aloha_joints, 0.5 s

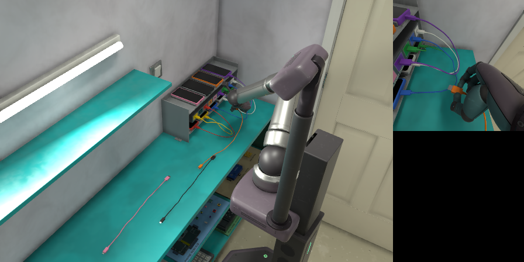R joints 70 58 44 94 71 -50 -32, 496 -440 919, 41 -11 -90, -26 -96 0, 4, tips 18 33 106, 18 59 108, 7 45 62, -10 43 55, -22 42 51. Torso joints 725. Base. Camera -342 1022 2165, 46 -61 -64, -79 -61 1
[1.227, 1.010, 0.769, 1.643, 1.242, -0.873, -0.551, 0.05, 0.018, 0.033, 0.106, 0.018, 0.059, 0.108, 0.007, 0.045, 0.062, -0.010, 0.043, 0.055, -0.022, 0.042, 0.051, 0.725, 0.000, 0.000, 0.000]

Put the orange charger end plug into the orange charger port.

[1.185, 1.028, 0.797, 1.562, 1.247, -0.693, -0.812, 0.00, 0.018, 0.038, 0.103, 0.019, 0.052, 0.104, 0.007, 0.045, 0.063, -0.010, 0.043, 0.056, -0.022, 0.042, 0.051, 0.725, 0.000, 0.000, 0.000]
